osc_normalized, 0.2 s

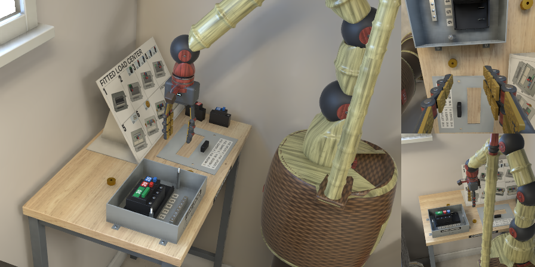R 457 187 152, 0 -3 -100, 100 10 0, 55. Camera -97 1357 975, 32 -78 -53, -90 -43 10

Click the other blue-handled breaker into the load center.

[0.007, -0.353, -0.026, -0.023, -0.001, 0.007, 0.17]
